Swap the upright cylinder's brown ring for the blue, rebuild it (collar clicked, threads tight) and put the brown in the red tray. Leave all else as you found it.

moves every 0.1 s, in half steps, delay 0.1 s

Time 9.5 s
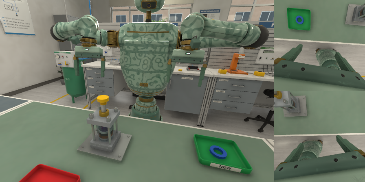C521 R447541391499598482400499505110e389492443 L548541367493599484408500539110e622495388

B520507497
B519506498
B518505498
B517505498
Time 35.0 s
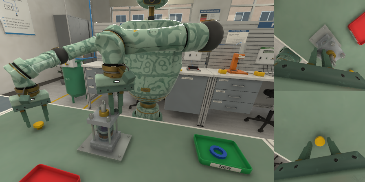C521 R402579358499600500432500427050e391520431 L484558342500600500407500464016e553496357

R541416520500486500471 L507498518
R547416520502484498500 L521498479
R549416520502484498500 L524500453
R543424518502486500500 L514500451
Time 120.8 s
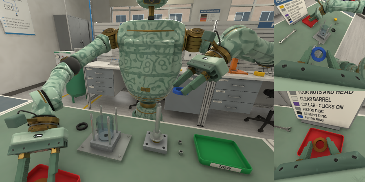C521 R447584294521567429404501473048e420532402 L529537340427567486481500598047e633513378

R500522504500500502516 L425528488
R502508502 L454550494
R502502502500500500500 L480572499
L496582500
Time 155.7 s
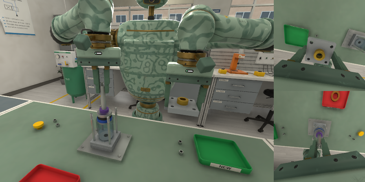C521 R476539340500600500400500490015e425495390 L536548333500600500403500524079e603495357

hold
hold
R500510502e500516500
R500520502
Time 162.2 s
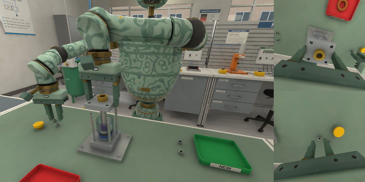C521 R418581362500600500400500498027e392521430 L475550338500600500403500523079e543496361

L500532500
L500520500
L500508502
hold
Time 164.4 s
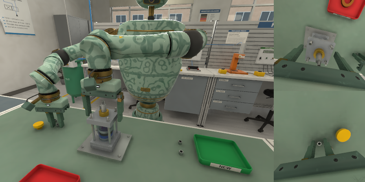C521 R417590362500600500400500502027e393525429 L475559338500600500403500524103e543501361

L506422500
L518418501
R500494502 L532428500500500498460
R500478502 L556456499500500498460
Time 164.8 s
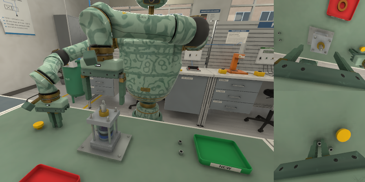C521 R417589362500600500400500502012e393524429 L478543338500600500403500524086e547491360

R500458502 L576488500500500500460
R502430506 L588520502500500500465
R504406510 L588544502
R505394514 L586558502
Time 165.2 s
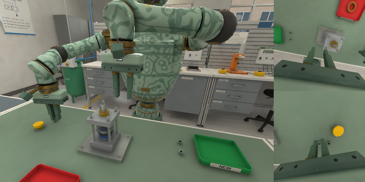C521 R417575363500600500400500502012e390518430 L496545338500600499403500524028e566492354

R503392514 L586562502502500500500
R503396514 L584562502e584548496
R505406514 L584562502
R503430512 L582562502
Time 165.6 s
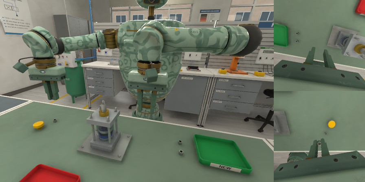C521 R418553366500600500400500502012e388507431 L514559338499600500403499524028e584502353

R500456508 L582560502
R500480504 L582560502
L582560502
L576556502
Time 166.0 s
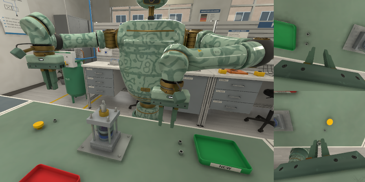C521 R418548367500600500400500502012e388504431 L532572339500600500403500524028e601510357

L566548501
L548534502
L530520501
L514508499
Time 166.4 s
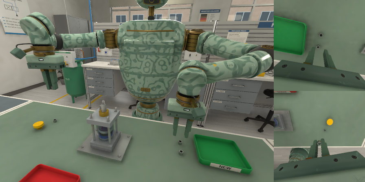C521 R418548367500600500400500502012e388504431 L543580339500600500403500524028e610514362

L504502502
hold
hold
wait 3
R520498493
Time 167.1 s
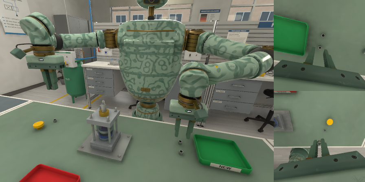C521 R418548367500600500400500502012e388504431 L543581339500600500403500524028e611514362

R543500486 L500500500
R571502474498500500500
R592502465
R602502461
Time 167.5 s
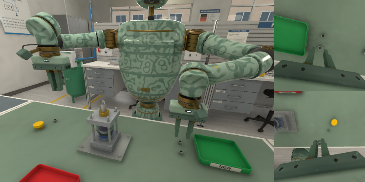C521 R429548362500600500400500502012e392504421 L543581339500600500403500524028e610514362

R604502461
R606502463e558504423
R604504463e564508427
R598504463
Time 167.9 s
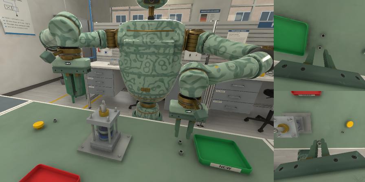C521 R452549354500600500400500502012e405505405 L543581339500600500403500524028e610514362

R589502468
R565500477
R539500486
R518500495
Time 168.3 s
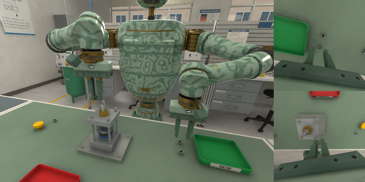C521 R469550348500600500400500502012e415504396 L543581339500600500403500524028e610514362

hold
hold
hold
hold
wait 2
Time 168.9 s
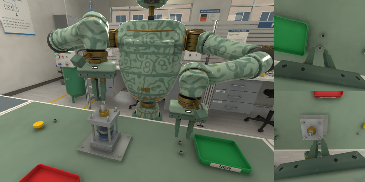C521 R471550348501600500400501502012e416504396 L543581339500600500403500524028e610514362

R498514500500500502500
R498528498
R500528498
R500518500
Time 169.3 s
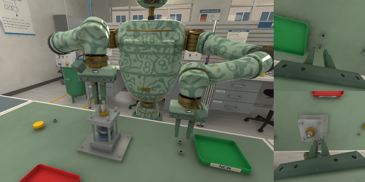C521 R470554348500600500400500502012e416507396 L543581339500600500403500524028e610514362

R500508502
hold
hold
R500508502
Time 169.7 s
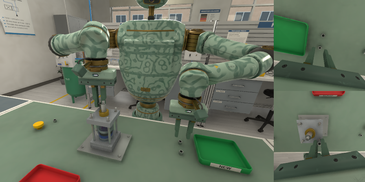C521 R470556348500600500400500502012e416507396 L543581339500600500403500524028e610514362

R500514502500508500500
R500510500500546500500e500502500
R500504500498588500500e496484500
R500504500498608500500
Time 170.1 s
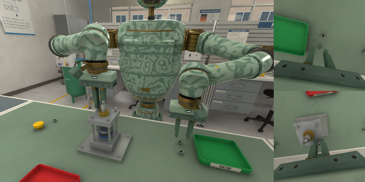C521 R470557348500600500406500534012e416507396 L543581339500600500403500524028e610514362

R500504500498604500500
R500504500500566500500
R500504500500526500500
hold
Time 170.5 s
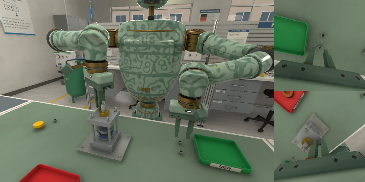C521 R470557348500600500434500575012e416502396 L543581339500600500403500524028e610514362

hold
R500502500500500500510 L498520500500498500500
R500502500500500500503 L496540500500496500500
L496542500
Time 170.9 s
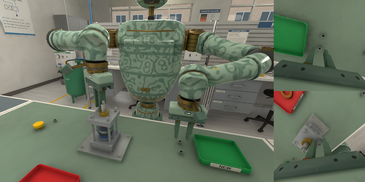C521 R470558348500600500434500576022e416502396 L543585339500600500403500522028e610516362

R504500504 L498530502
R514502509 L500516502
R525502513 L500504500500500500472
R515502515e500508500
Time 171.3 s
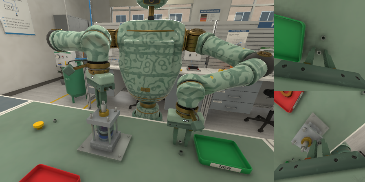C521 R472558349500600500435500576016e416502395 L543590339500600500402500522012e609519362

R499500512
R472500491
R457498472 L500496502
R466498470 L500480500
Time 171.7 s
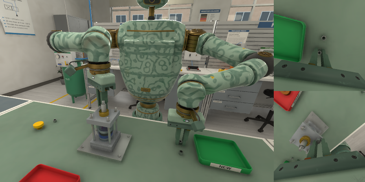C521 R469558347500600500434500575016e415504396 L543589339500600500402500522012e609519362

R495498482 L498458500
R526498509 L496428496500498500500
R542498530 L494406492
R534498534 L492394490500498500500
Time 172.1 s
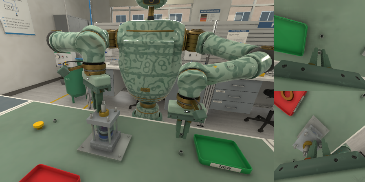C521 R471558348500600500435500576015e416503395 L541575338500600500402500521012e609511361

R505498520 L489394489
R474500493 L487398487502498500500
R457500472 L487408489
R466500470 L490432493500498498500
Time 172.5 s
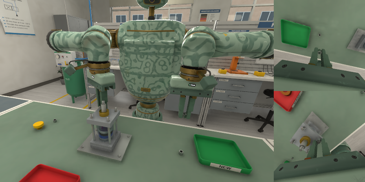C521 R469558347500600500434500575015e415503396 L540553335499600500402499520012e608498359

R495500484 L492458496
R528498509 L498480500
R543498528 L502494500
R534498532
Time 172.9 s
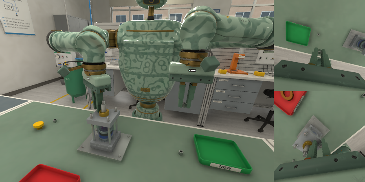C521 R471558348500600500434500576016e416503395 L538548335500600500402500519012e606494358

R505498520
R474498493e487510511
R457498472
R466498470
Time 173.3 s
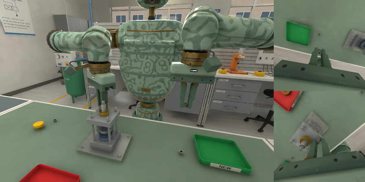C521 R469558347500600500434500575015e415504396 L539548335500600500402500519012e606494358

R495500484
R526500509
R543498528
R534498532
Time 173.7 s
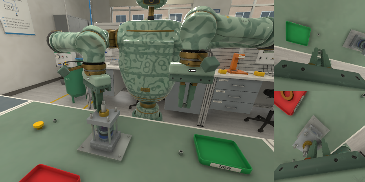C521 R471558348500600500435500576016e416503395 L538548335500600500402500519012e606494358

R505498520
R474498493
R457500472
R469500472
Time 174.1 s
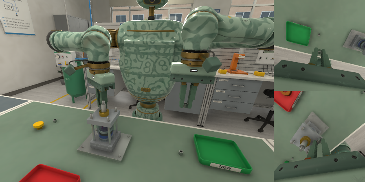C521 R469558347501600500434500575016e415503396 L539548335500600500402500519012e606494358

R495500484
R526498509
R539498528
R534498532
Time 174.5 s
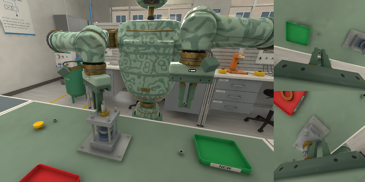C521 R471558348500600500434500576015e416503395 L538548335500600500402500519012e606494358

R507498518
R476500493
R459500474
R471500473
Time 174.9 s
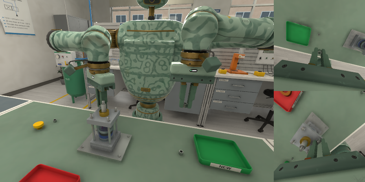C521 R469558347500600500434500575015e415503396 L539548335500600500402500519012e606494358

R495500486
R524498509e512506493
R539498528 Le500508500
R532498530
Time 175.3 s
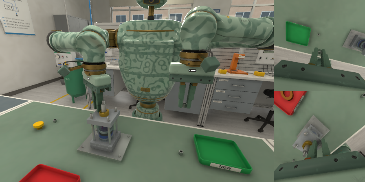C521 R471558348500600500435500576015e416504395 L538548335500600500402500519012e606495358

R505498516
R474500491
R459500474
R469500476
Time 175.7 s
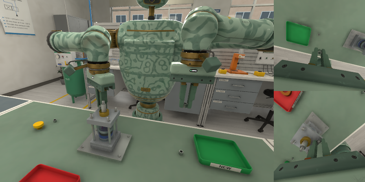C521 R469558347500600500434500575015e415504396 L539548335500600500402500519012e606495358

R495498486
R524498509
R541500528
R536500532
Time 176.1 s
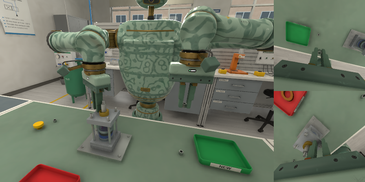C521 R471558348499600500434500576016e416503395 L538548334500600500402500519012e606495358

R509498520
R476498493
R459500474500500500506
R467500476
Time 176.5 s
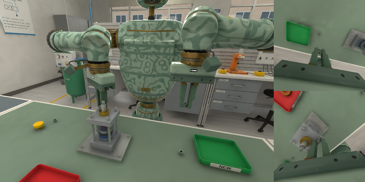C521 R469558347500600500434500575021e415503396 L539548335500600500402500519012e606495358

R491498488500500500500
R514498503
R523498515
R515500513
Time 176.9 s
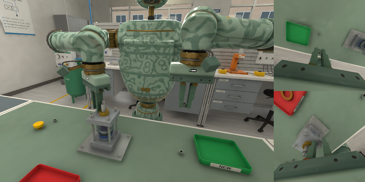C521 R470558347500600500434500575021e415503396 L539548335500600500402500519012e606495358

hold
hold
R500498502500500500479
hold
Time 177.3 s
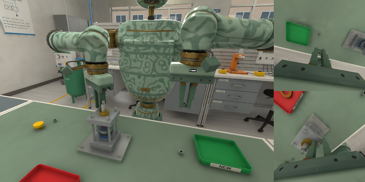C521 R470558348500600500434500575013e416503396 L538548335500600500402500519012e606495358

hold
hold
hold
hold
R500498500500458500500
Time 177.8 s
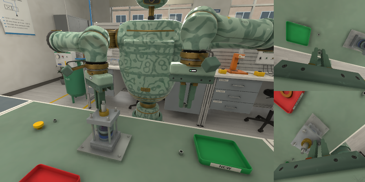C521 R470558348500600500434500575012e415503396 L538548335500600500402500519012e606495358

R500498500502416500500e504526500
R500498502502398500500
R500498502502398500500
R500498502502398500500
